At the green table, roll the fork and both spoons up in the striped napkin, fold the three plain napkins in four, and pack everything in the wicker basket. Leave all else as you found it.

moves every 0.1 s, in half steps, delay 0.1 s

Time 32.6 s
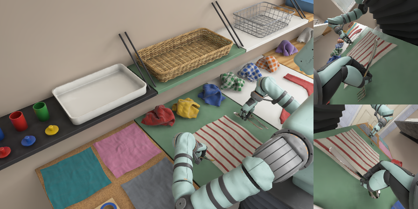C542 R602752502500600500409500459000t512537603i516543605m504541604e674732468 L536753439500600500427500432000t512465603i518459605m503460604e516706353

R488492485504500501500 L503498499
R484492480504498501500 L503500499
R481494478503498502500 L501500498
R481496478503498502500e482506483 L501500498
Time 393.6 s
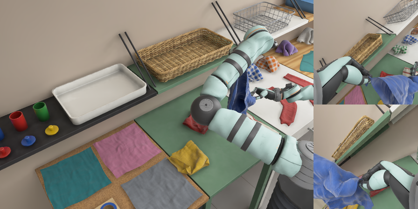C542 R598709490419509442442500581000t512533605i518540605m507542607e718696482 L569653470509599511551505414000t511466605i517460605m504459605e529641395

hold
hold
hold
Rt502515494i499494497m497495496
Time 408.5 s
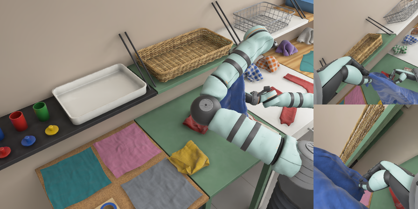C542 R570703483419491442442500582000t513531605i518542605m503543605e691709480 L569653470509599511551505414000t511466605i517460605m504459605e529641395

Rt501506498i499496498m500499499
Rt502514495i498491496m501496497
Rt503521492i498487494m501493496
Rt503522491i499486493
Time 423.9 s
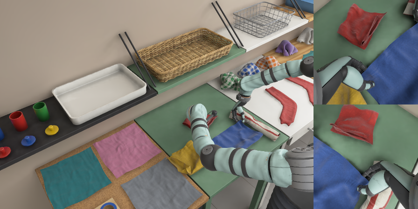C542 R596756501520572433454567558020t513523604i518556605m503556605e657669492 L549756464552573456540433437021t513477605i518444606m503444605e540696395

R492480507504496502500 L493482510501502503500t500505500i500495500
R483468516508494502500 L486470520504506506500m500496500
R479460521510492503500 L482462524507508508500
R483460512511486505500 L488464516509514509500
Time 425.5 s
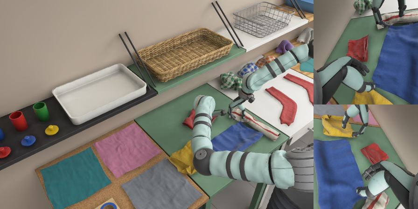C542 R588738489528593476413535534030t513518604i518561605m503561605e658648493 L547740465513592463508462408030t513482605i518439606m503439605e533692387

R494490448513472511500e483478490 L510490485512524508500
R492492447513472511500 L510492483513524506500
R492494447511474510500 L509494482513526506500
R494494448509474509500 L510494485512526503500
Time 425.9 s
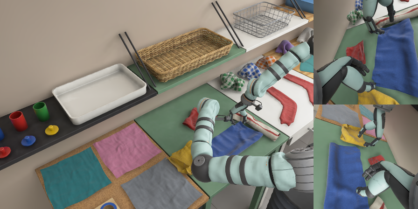C542 R586737478524597491405525517030t513518604i518561605m503561605e655643491 L548739462501595470493470405030t513482605i518439606m503439605e531694382

R494498448505472509500 L510498483509526500500e501516479
R494500448500472509500 L511500481508528497500
R492502447498474508500 L512500479509530495500
R489506444498474508500 L514502480510530494500
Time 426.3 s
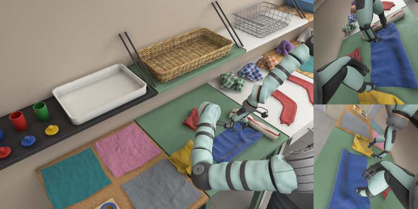C542 R584737466517599500402517495030t513518604i518561605m503561605e652644490 L550739458495598479470478407030t513482605i518439606m503439605e530697374

R488508441496472509500 L515506478509530495500
R490510438496472509500 L517506475509530495500
R490512438498474508500 L517508473508530493500
R487514434498474508500 L517510473508530493500
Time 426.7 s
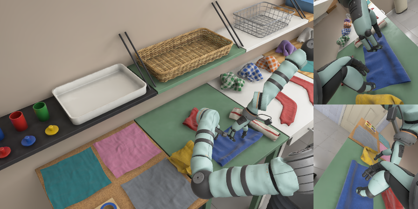C542 R581739455512599501403511477030t513518604i518561605m503561605e650648489 L553741454494599487451486414030t513482605i518439606m503439605e530699370

R486516433497474510500 L517512473509532495500
R486518431497474507500 L518514471509530495500
R486518431497472507500 L521514470507530495500
R487518438498476508500 L520514472507528495500
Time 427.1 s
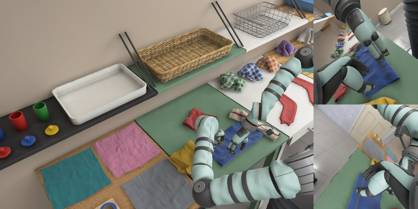C542 R576743438505600501411505455030t513518604i518561605m503561605e641656484 L557744448497600495429495429030t513482605i518439606m503439605e531703363

R490518446498480508500 L516512476506522496500
R494512462497486505500 L512508484504516497500
R498506477498492504500 L509502491502510496500
R501500489499496502500 L506500496501504498500
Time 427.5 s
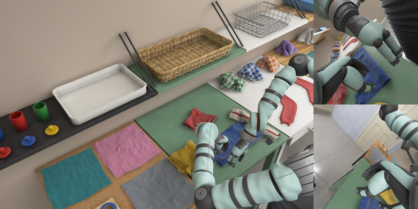C542 R574747428500600500418500443030t513518604i518561605m503561605e637660480 L560747444500600500419500441030t513482605i518439606m503439605e532705360

hold
hold
R504498497
hold
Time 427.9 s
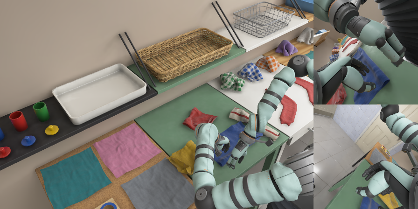C542 R574748427500600500418500442030t513518604i518561605m503561605e637660480 L560748443500600500419500442030t513482605i518439606m503439605e532705360

hold
hold
R504496500
hold
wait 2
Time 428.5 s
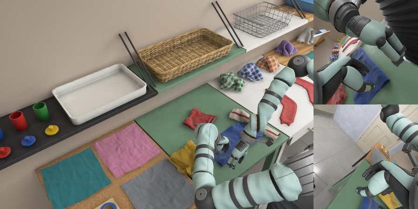C542 R574747427500600500418500442030t513518604i518561605m503561605e637660480 L560747443500600500419500442030t513482605i518439606m503439605e532705360

B504500500
B515500500
R502500501 B529500500
B538500500
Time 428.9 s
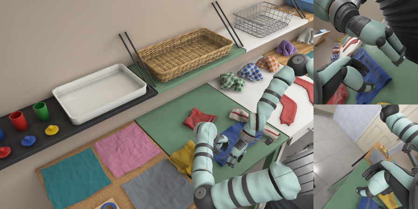C542 R572747429500600500418500442030t513518604i518561605m503561605e635660482 L558747446500600501419500442030t513482605i518439606m503439605e530705362

B538500500
B530500500
B515500500
hold
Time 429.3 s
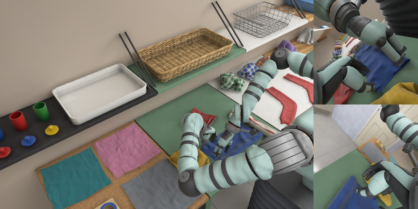C542 R562749444501600499418500442030t513518604i518561605m503561605e626661495 L548749461501600499419500442030t513482605i518439606m503439605e521705375

hold
hold
hold
hold
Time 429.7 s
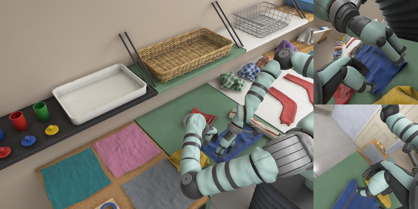C542 R563747442500600500418500442030t513518604i518561605m503561605e626661495 L550747458500600500419500442030t513482605i518439606m503439605e521705375

hold
hold
hold
hold
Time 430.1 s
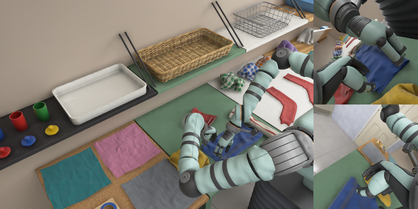C542 R563748442500600500418500442030t513518604i518561605m503561605e626661495 L549747459500600500419500442030t513482605i518439606m503439605e521705375

R503504499 L502504501
R502514501 L501514503
R504522502 L501524503
R504528500 L502528501
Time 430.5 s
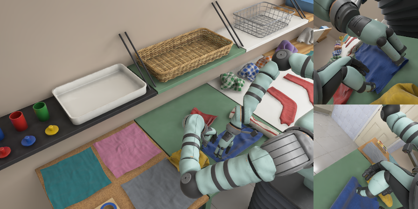C542 R563750442500600500418500442030t513518604i518561605m503561605e626662495 L549750459500600500419500442030t513482605i518439606m503439605e522706375

R504530500 L504530502
R504530500 L502530501
R504524500 L502524501
R503516499 L504516502
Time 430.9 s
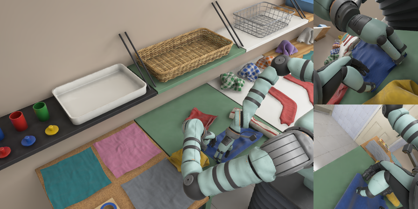C542 R563757442500600500418500442030t513518604i518561605m503561605e626668494 L549757459500600500419500442030t513482605i518439606m503439605e524709376

R503508499 L503508499
R503500499
hold
hold
hold
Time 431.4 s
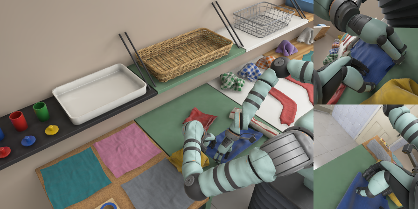C542 R563759442500600500418500442030t513518604i518561605m503561605e626671494 L549759459500600500419500442030t513482605i518439606m503439605e525710376

hold
hold
R502496501
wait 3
R503498499
R503500499 L503500499
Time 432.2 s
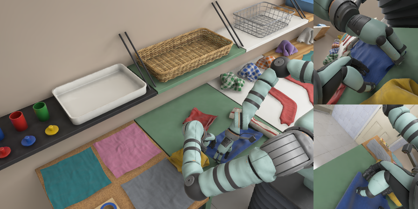C542 R563759443500600500418500442030t513518604i518561605m503561605e626670494 L549759459500600500419500442030t513482605i518439606m503439605e525710376

R503502499 L503502499
R503504499 L502502501
R504504500 L502500501
R504502500 L503502499
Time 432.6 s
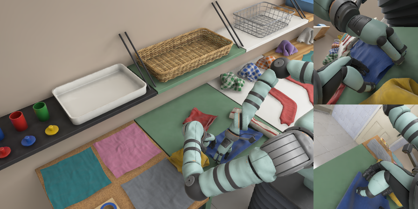C542 R563760443500600500418500442030t513518604i518561605m503561605e626671494 L549760459500600500419500442030t513482605i518439606m503439605e525710376

R503504499 Lt500500499
hold
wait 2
Lm501500501
Rm501501501
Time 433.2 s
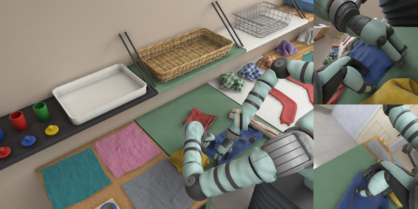C542 R563760443500600500418500442030t512518604i518561605m503560605e626671493 L549760459500600500419500442030t513482604i518440605m504440605e526711376

hold
R504502500t500503500i500497500m500498500 Lt500498500i500503500m500503500
R506502501t500505500i500496500m500496500 L503502499t500496500i500505500m500505500
R508502502i500496500 L504502502i500505500
R508504502t500504500i500496500m500496500 L505502503t500497500i500505500m500505500
R505502503t501504500i500496500m500496500 Lt500497500i500505500m500505500
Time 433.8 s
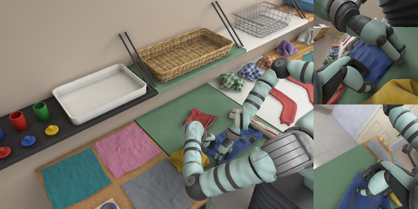C542 R564760443500600500418500442023t512521604i518557605m504557605e627671494 L550760460500600500419501442022t513479604i518444605m504445605e526711377

R505502503t501504500i500496500m500496500 L504502502i500505500m500505500
R505502503i500495500m500496500 L505502503t500497500i500506500m500505500
R508504502t500504500i500495500m500496500 Lt500497500i500506500m500505500
R508504502i500495500m500496500 L504502500t500496500i500506500m500505500
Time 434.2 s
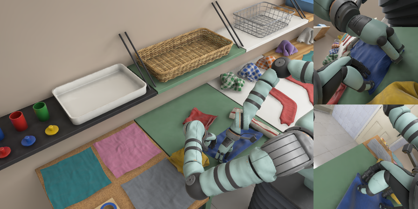C542 R564760444500600500418500442016t513525604i518553605m504553605e627671495 L551760461500600500419500442015t513477604i518448606m504450605e526711377

R506502501t500503500i500495500m500496500 L504502502t500496500i500506500m500505500
R505502503t500503500i500495500m500496500 L504502502t500496500i500506499m500505500
R507504503t500504500i500495500m500496500 L504502500t500496500i500507499m500505500
R507504503i500494499m500496500 L504502502t500496500i500506499m500505500
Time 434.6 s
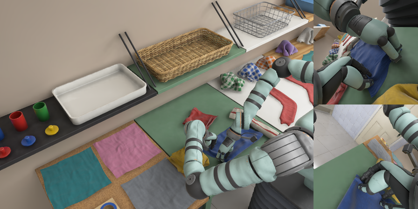C542 R565760444500600500418500442007t512528604i518547606m504548605e628671495 L551760461500600500419500442005t513472604i518455606m504456605e526711378

Rt500504500i500498499m500495500 Lt500496500i500505499m500505500
R506504501t500505500m500499500 Lt500495500
Rt501506498i499495498m500498499 L501502498t500494498i499505498m500502499
Rt502513496i499489497m500495498 Lt501486496i498510496m500504498
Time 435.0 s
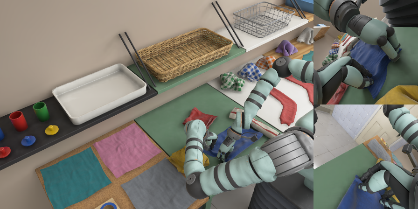C542 R566760444500600500418499442004t512530605i518545605m503547606e629671496 L552760461500600500419500442000t513471605i519458605m504461606e526711378

Rt503519492i498485495m500492497 Lt502479492i497514493m500507496
Ri498486494 Lt502477491i497515493
R504504500t502520492i498487494m501492496
R504500500t502522491i496487494m501491496 L502498501
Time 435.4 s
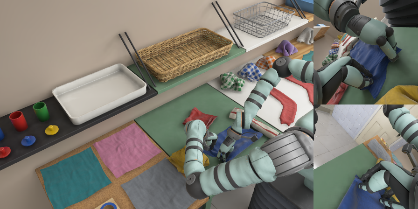C542 R566760444500600500418499442002t513530605i521541605m503547606e629671496 L552760461500600500419500442000t513471605i519459605m502461605e526711378

R506492501500500500500t502521492 L502490501
R506484501499500502500 L504482502
R508476502t503521492 L505474503
R510472503499500502500 L508470502
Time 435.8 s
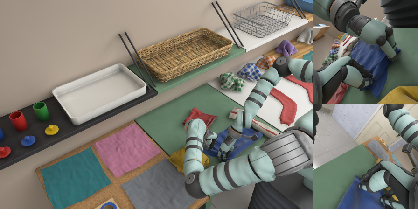C542 R566758445499600499418499442000t512530605i519542605m504544605e630670498 L552758462500600500419500442000t511469604i519461604m502462605e525710378

R509472500 L508470502
R506476501499500502500 L505476503
R505482503 L504484502
L504490502
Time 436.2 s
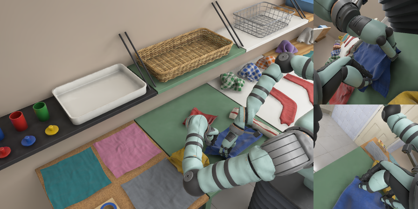C542 R567753445498600499418498442000t512531605i519542605m504544605e632668499 L553753462500600500419500442000t511469604i519462604m502461605e524708379

R503496499
hold
hold
R502502496 L499502497
R500506496 L497506496
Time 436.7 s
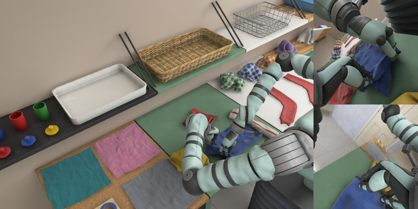C542 R567752446498600499418498442000t512531605i519542605m504544605e632667499 L553752462500600500419500442000t511469604i519462604m502461605e524708379

R496510494 L495510496
R493514492 L493514497
R493516492 L493518497
R495514493501500498500 L494516495
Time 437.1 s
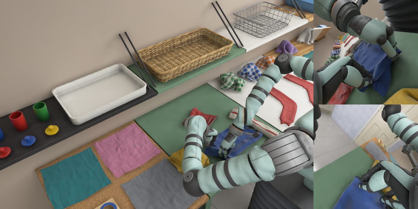C542 R566755444498600499418498442000t512531605i519542605m504544605e630670497 L551755462500600500419500442000t511469604i519462604m502461605e525709378

R496510494 L495512496
R498506495 L496508498
R500504496
hold
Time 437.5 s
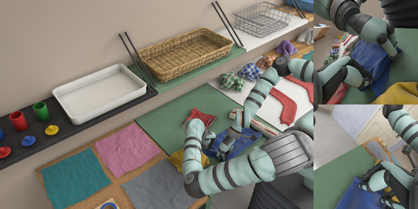C542 R564758444499600499418499442000t512531605i519542605m504544605e628671496 L550758461500600500419500442000t511469604i519462604m502461605e525710378

hold
hold
Lt504482493i497510495m502505497
Lt503494498i499498500m501496500
Lt502511500i500482502m501481500
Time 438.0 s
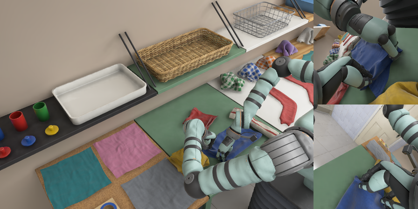C542 R564758443499600499418499442000t512531605i519542605m504544605e628671495 L550758461500600500419500442000t511468604i519462604m502461605e525710378

Lt501519500i500477501m500479500
Lt501521501i499476500m501483500
Lt500512500i499486499m501488499
Lt500505500
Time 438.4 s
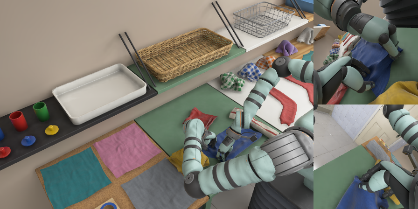C542 R564758443499600499418499442000t512531605i519542605m504544605e628671496 L550758461500600500419500442034t513485604i519437606m503439606e525710378

Lt500501500m500496500
hold
hold
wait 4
L503492499
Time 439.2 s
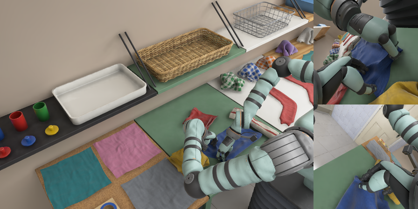C542 R564758443499600499418499442000t512531605i519542605m504544605e628671496 L550758461500600500419500442041t513487604i518434605m504434605e525710378

L503484499504502497500
L504482500
L505484498502500496500
hold
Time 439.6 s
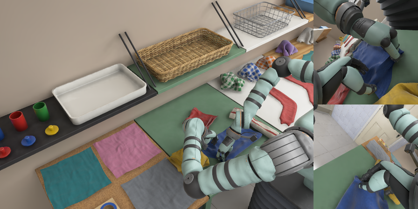C542 R564758443499600499418499442000t512531605i519542605m504544605e628671496 L551755461502600502418503442041t513487604i518434605m504434605e524709377

hold
L500496500
hold
L503498499
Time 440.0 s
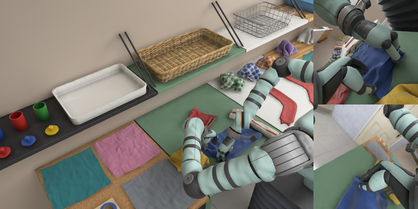C542 R564758443499600499418499442000t512531605i519542605m504544605e628671496 L550755461503600502418503442041t513487604i518434605m504434605e524709377

L503506495
L502514492
L502518492
L503516493
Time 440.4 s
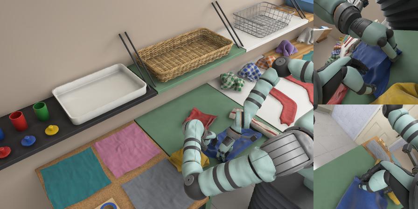C542 R564758443499600499418499442000t512531605i519542605m504544605e628671496 L550758460503600502418503442041t513487604i518434605m504434605e525710376

L503508495
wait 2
L503496499
hold
L503500499
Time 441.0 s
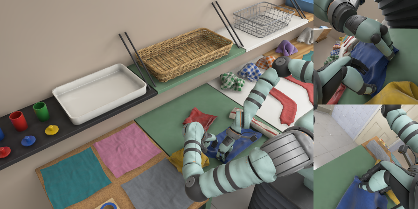C542 R564758443499600499418499442000t512531605i519542605m504544605e628671496 L551760459503600502418503442041t513487604i518434605m504434605e526711375

L503502499
L503504499
L503506499
hold
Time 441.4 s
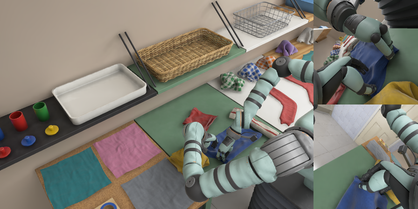C542 R564758443499600499418499442000t512531605i519542605m504544605e628671496 L551760459503600502418503442041t512487604i518434605m504434605e526711375

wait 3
L503504499
hold
hold
Lt500494500i500505500m500505500
L504504500
L505504503m500505500
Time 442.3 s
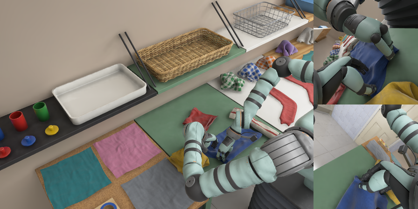C542 R564758443499600499418499442000t512531605i519542605m504544605e628671495 L551760459502600501418503442040t512487604i518435605m504435605e526711375

L507504503i500504500m500505500
Li500504500m500505500
L507502503i500504500m500505500
L507502503t501495500i500504500m500505500
